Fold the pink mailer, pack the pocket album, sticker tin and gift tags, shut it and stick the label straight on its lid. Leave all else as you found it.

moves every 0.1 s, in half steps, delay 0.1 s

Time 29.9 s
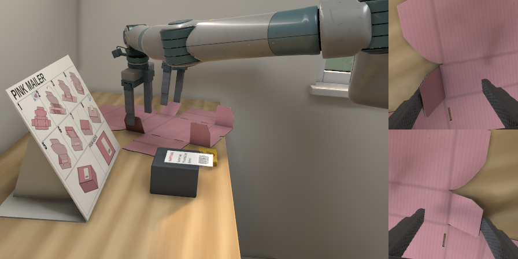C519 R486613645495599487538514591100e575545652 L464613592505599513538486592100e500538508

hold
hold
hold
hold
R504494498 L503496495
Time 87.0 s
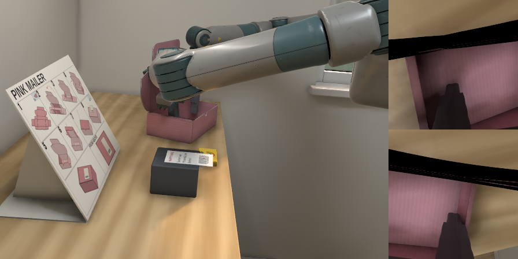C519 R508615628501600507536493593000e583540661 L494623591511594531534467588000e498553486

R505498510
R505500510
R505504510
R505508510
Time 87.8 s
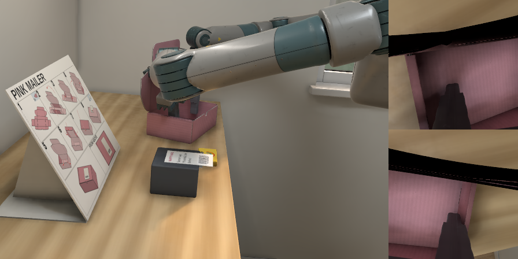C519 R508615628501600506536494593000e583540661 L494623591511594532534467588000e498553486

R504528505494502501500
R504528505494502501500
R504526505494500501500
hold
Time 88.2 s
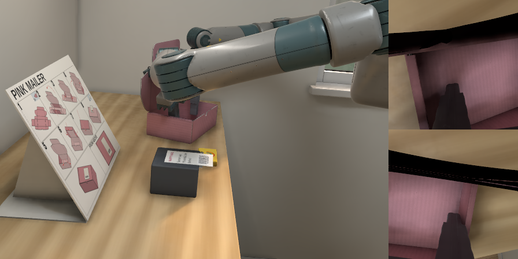C519 R508616627500600503536497593000e584541661 L494623591511594532534467588000e498553486

hold
L500530486
hold
R505506508498502499500 L499526487
R499504497501502498500 L502510494
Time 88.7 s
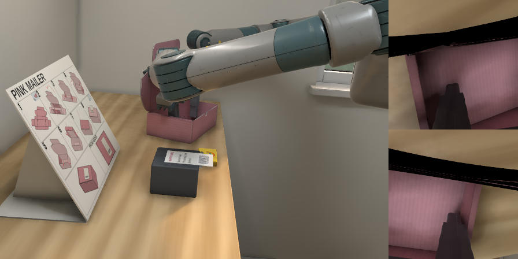C519 R508618627500600503535498594000e585542661 L494623591511594532534467588000e498553486

R497492486 L504486500
R495450485 L510442499e489462510
R498400484496500502500 L514396497e482440503
R506370473495508504500 L516362486e478428490
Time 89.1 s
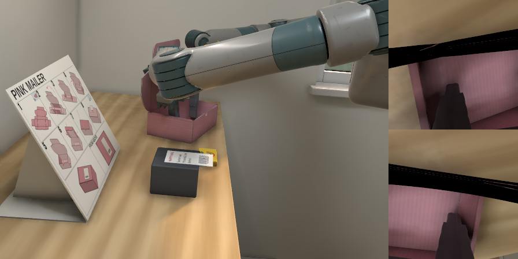C519 R507617626501600503536496593000e583541661 L494620592511595529534469589000e498551487

R511376450497516505540 L511364469500502500500e478432479
R514418416501532506540 L491396437e480448449
R514460385507544504540 L466434405e485466416
R517492366509552504540 L448470378e491482396
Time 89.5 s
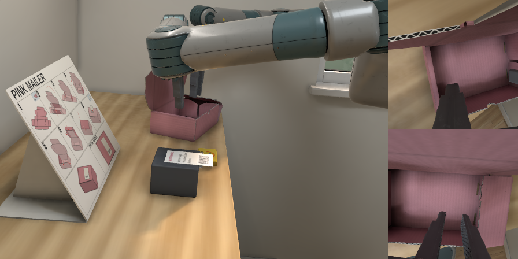C519 R508596619498600502545499589040e582532662 L496597587510595529534469589000e494539482

R518504357510556506528 L442490368
R521508357510556506500 L443496366
R522508359511558509500e422496414 L445498367
R523506360509556508500e420486406 L444500369
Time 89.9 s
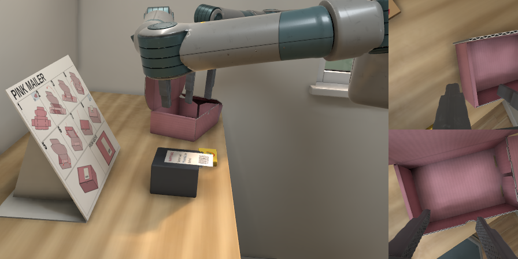C519 R511596595496599509571496570081e571534651 L486594565511595530534468588000e493536462

R522506362509556508500e420470399 L444500369
R525508361510556506500e420466384 L441500369
R524508363510558506500e424462375 L446500377
R525508361510558506500e430466365 L463500414
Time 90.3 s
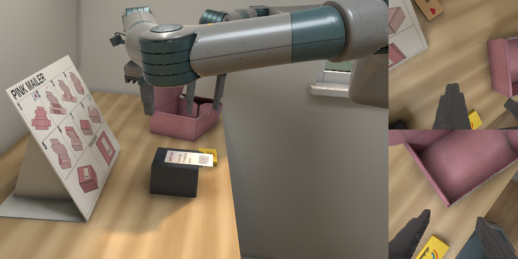C519 R515597570496598517591496541081e556530634 L475594542511595530534468588000e496535442

R524512366509556508500e442472365
R523534384507548507500e457500375 L498498492
R518554409506538506500e473528397
R513550447502522504500e486532436
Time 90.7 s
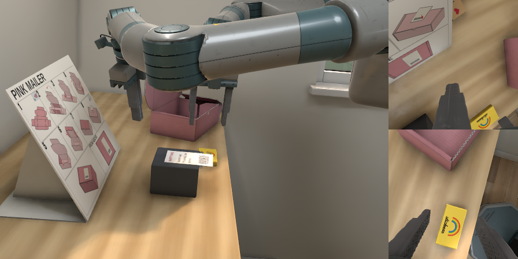C519 R518600546499597525600499509081e545525610 L470594531511595530534468588000e498534434

R507526474501510503500e495520471
hold
R503498499
hold
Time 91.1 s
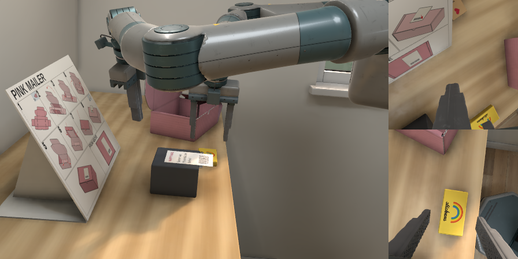C519 R519606539500596527600500498081e543528601 L470594531511595529534469589000e498534434

hold
hold
R503498502 L504498500
L506496502
R505496503
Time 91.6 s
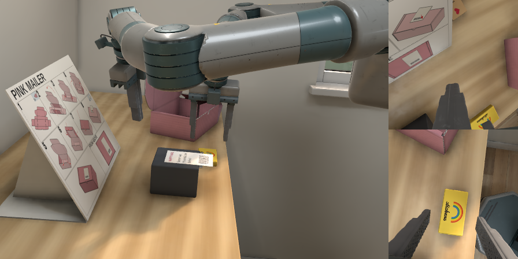C519 R519606539500596526600500498081e543529602 L470594531511595529534469589000e498534434

L503496502
R503498502
hold
hold
R503452507500498500460
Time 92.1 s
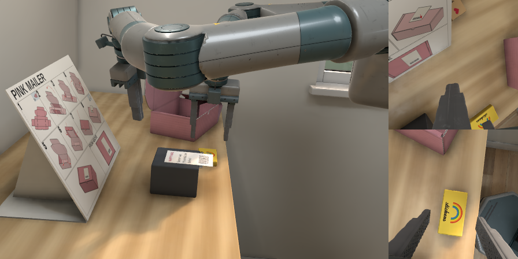C519 R520606539500596526600500499081e544528602 L470594531511595529534469589000e498534434

R504408519497494501460e499426523
R508398555493484503460e512404570
R513426594491474503460e534424617
R515460624488466504500e553460646
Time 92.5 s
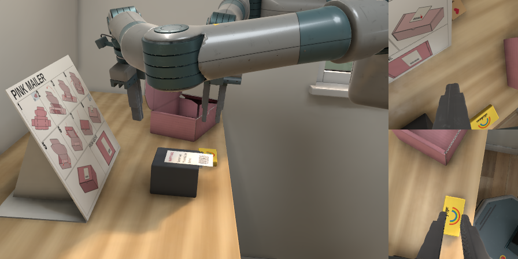C519 R520593545497597524600502504011e544518607 L470594531511595529534469588000e498534434

R518478635486462503500e572482658
R517486637486460503500
R518490635486458503500 L506500506
R516486634485458505500e612518648 L517492540497500501500
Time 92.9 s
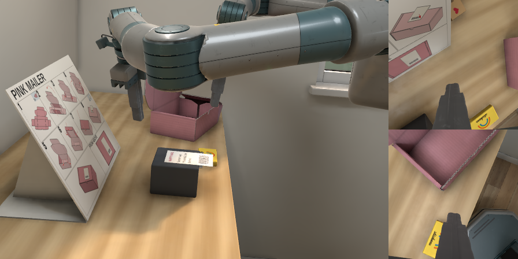C519 R522589568490598515596505527000e555513634 L470594532511595529534469589000e498535434

R518488635485460505500 L535492579493500503500
R518490638485460505500 L547492611491500503500
R515492640485460505500 L552494622491500503500
R507494637485456505500 L551494621492500505500e477494621
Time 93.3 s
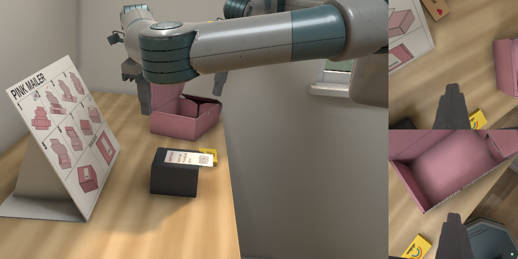C519 R525587592485599502586512550000e577515660 L476593545510596526535472590000e495534444

R494496634484454506500 L550494618493500503500
R482500631483452508500 L549492617493498503500
R472504629482450510500 L550492618493500503500
R467506629480448509500 L550494618492500505500
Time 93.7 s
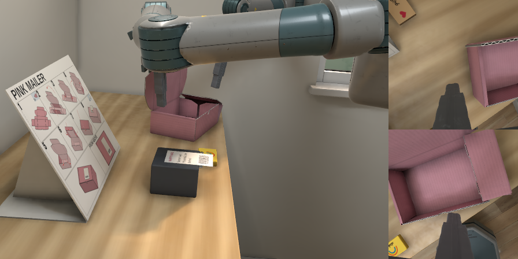C519 R523587616483598487568521570000e600518675 L484592566508597521534477591000e492533465

R465508628480448509500 L550500615493500503500
R470518624479452510500 L544528602e516508615
R476534615478456512500 L535562582
R490566593478470512500 L526594559504500500500
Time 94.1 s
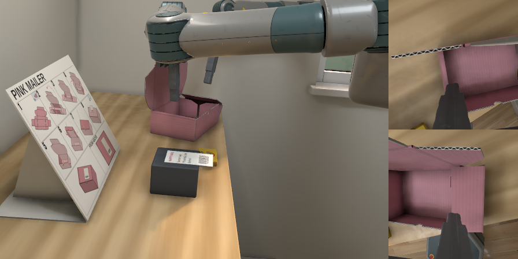C519 R518590639485594469543535583000e610522679 L493595586507598517535482592000e493533488

R502588568478482512500 L519612541507500500500
R508574536 L514614530514500497500
R506538513494498506500 L513604525520500494500
L509576515520500494500
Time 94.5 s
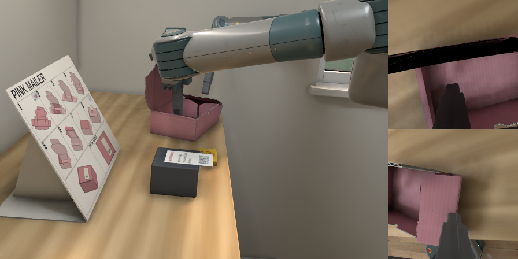C519 R517603651484588456532547582000e613532679 L496614595509597521535477591000e497543495

L506546506e510536488
L502520501
R501498498 L500506500503500499500
hold
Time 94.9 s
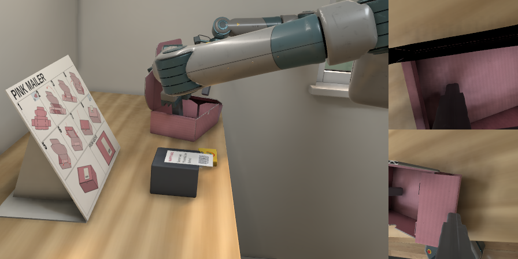C519 R517603650483588456531547582000e614533679 L497622596511595528534470589000e499551493

hold
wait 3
R500496496
R500496493
hold
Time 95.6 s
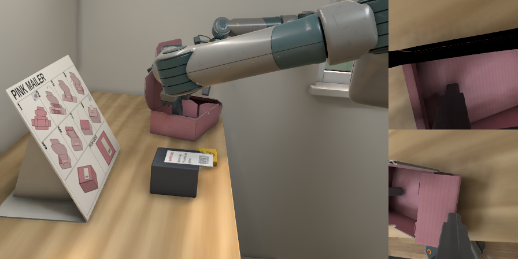C519 R517603651483588456531547582000e614533679 L497622597511595528534469589000e499552493

hold
hold
R498518492503500499500e484502495 L502514501
R495534482504500498500 L504526505
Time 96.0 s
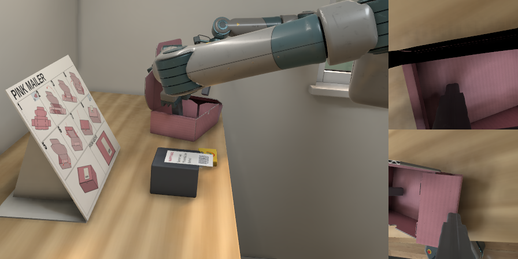C519 R517603650483588456531547582000e614533679 L497622597511595528534469589000e499552493

R491526473504500498500 L504528505
R488502466506500499500
R483484460506500499500
R481482452506500499500
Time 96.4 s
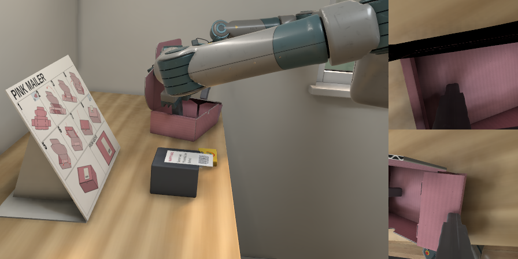C519 R516606646484590459532544584000e611533678 L497623597511595529534470589000e500552494

R480488449
R481492452501500498500
R482498458504500498500
R484500461507500497500
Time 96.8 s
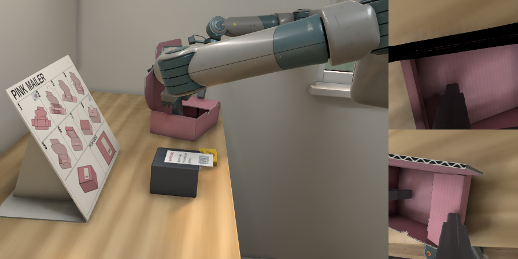C519 R513603638485591461533542585000e607532677 L497623597511595528534470589000e500552494

R486502467
R487502472
R486508470502500501500 L505524503
R487516468503500499500
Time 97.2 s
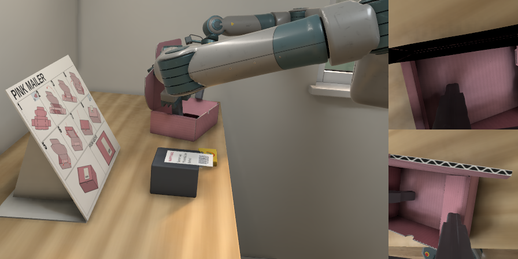C519 R511603633486592464533539586000e603531675 L497623597511595528534470589000e500552494

R491526477504500498500
R495530482504500498500
R494538484504500498500
R495546485506500499500
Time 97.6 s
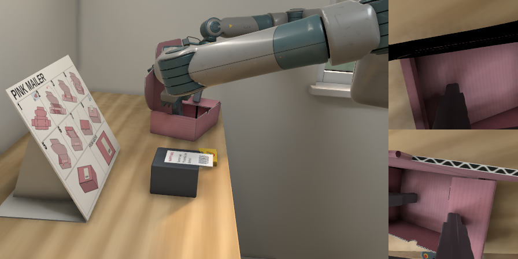C519 R509605629487593466534536587000e600532673 L497623597511595528534470589000e500552494

R498550492510498495500
R502552501517498492500
R505554508528500487500e459494478
R507556514537500483500e451486473
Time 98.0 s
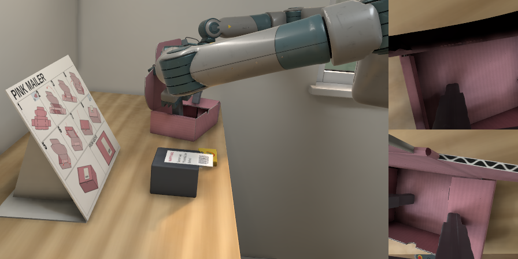C519 R509606628489596474534529590000e597531672 L497623597510595529534470589000e500552494

R509560520544500480500
R512560526544500480500 L504524500
R513562532537498483500 L502524497
R515564536528498487500
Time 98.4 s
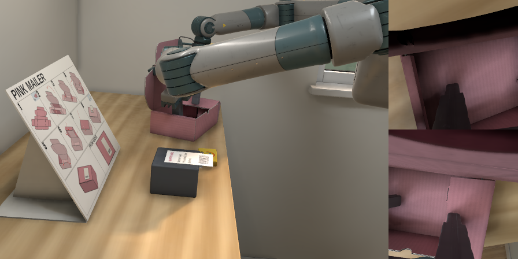C519 R509606628498600497536503593000e587525667 L497622597510595530534468589000e500552494

R517564540 L500524493
R518562542509500494500 L501526491
hold
L499526490
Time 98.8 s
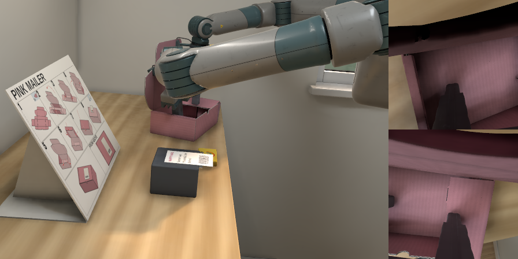C519 R509607629501600504536496593000e583523664 L497622597510594531534467588000e500553493

hold
R517564540508500495500
hold
hold
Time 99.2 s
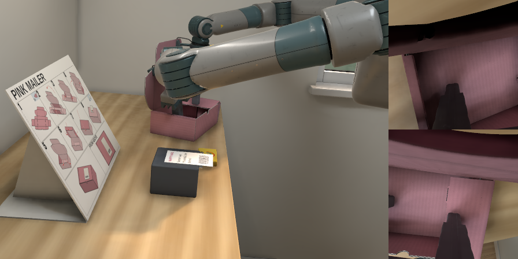C519 R509607629501600504536496593000e583523664 L497622597511594532534467588000e500553493

hold
hold
hold
hold
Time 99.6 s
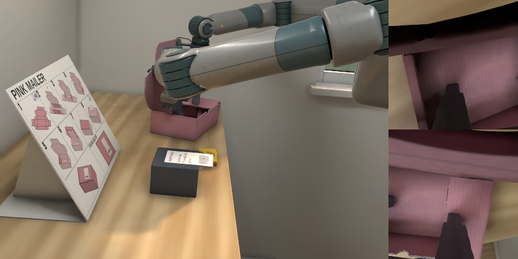C519 R509607629500600504536496593000e583523664 L497622597511594532534466588000e500553493

hold
hold
hold
hold
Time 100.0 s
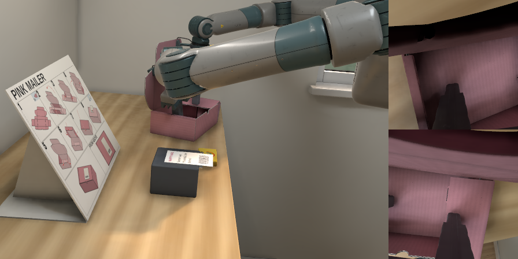C519 R509607629500600504536496593000e583523664 L497622597511594532534467588000e500553493

hold
R509530520505500496500 L502522497
R503498502502500497500 L504520500
R502470501496500500500 L503520502
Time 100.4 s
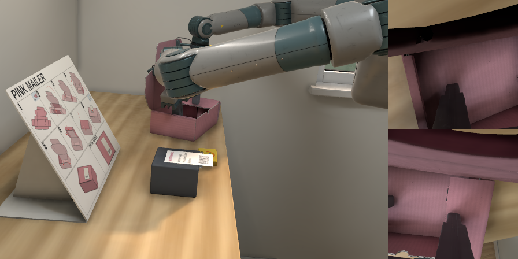C519 R509606629501600504536496593000e583523664 L497622597511594531534467588000e500553493

R506446506488500504500
R514426530471500512500 L506518502
R526428559455500518500
R535456589445500522500
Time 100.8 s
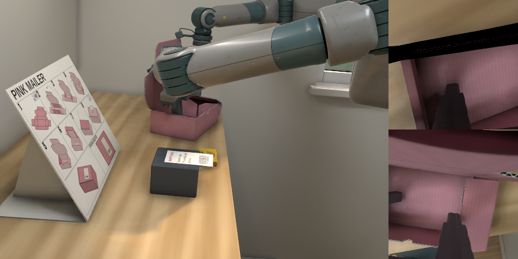C519 R510598632498600493536507593000e588521668 L496623597511595529534469589000e500552494

R541496603444500521500
R541542603452500519500
R534568591461500516500
R521558559477500509500
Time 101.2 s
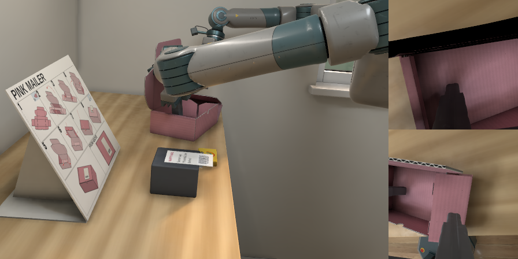C519 R517598649486592462532540586000e609527678 L496622597511595528534470589000e500552494

R510530528
hold
hold
hold
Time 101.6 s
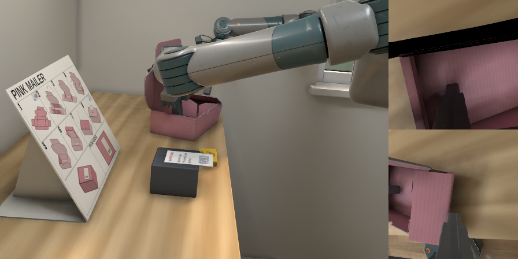C519 R519603655483588456531547582000e615532679 L496622597511595529534470589000e500552494

hold
hold
R498502499
R498504499
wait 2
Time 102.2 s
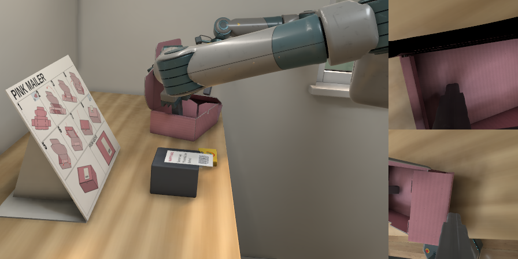C519 R519604655483588456531547583000e615533679 L496623597511595529534470589000e500552494

R501500498
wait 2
R503502499496524488530
R507506500491546477500e499490502
R509508501489562469500
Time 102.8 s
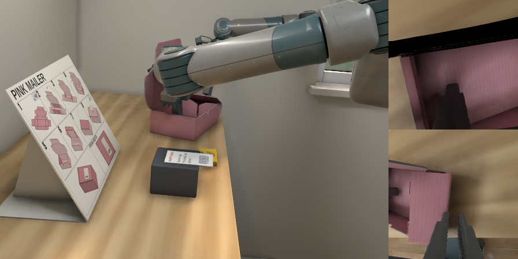C519 R519604655483588456539547579029e615533679 L496623597511595529534470589000e500552494

R511508502487566468500
R511506502488568466500
R512508500487568465500
R510508499487568465500
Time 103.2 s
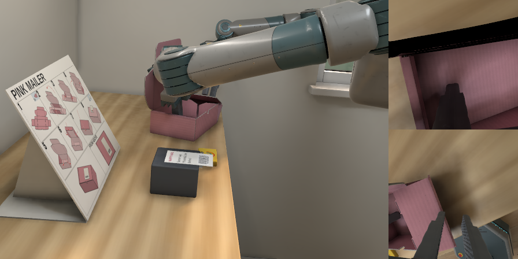C519 R521606655483588456575540553030e616531680 L496623597511595529534470589000e500552494

R510508499486566467500
R510508499487566468500
R510508499487566468500
R512508500488568466500
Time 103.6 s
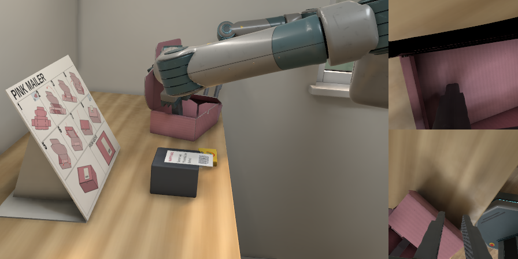C519 R523607655483588456596525514030e617530681 L496623597511595529534470589000e500552494

R510510499488566466500
R505524492489560469500e497498498
R500536481490550475500
R492528469494534484500
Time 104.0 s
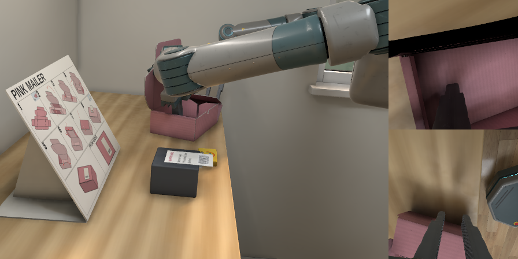C519 R524610655483588456597506475030e618530681 L496623597511595529534470589000e500552494

R487508458
R483488456
R485478457
R485476460
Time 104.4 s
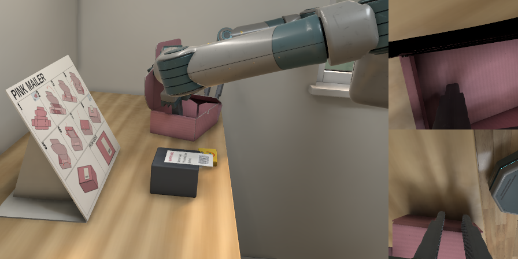C519 R522612648483588456593500464030e616530680 L496623597511595529534470589000e500552494

R485480460
R486484463
R488486466
R490484475
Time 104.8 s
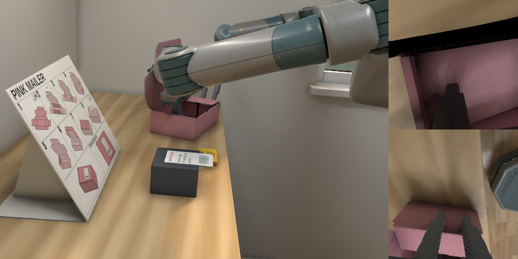C519 R520608642483588456593500464030e614529680 L496623597511595529534470589000e500552494

R492484478
R493484481
R495488482
R494494484
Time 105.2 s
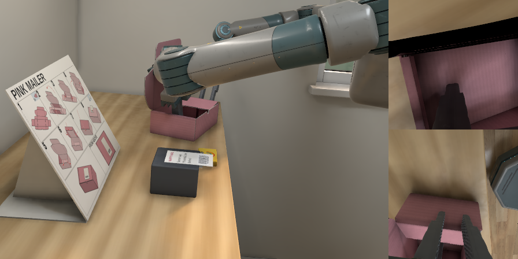C519 R519606639483588457593500464030e612528679 L496623597511595529534470589000e500552494

R493496481
R492498478
R492500478
hold
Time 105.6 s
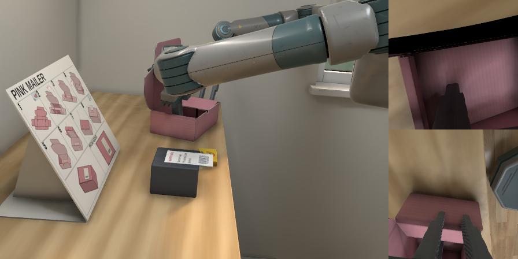C519 R518606638483589457593500464030e612527679 L496622597510595528534470589000e499552494

hold
R493500481
hold
hold
R497498491
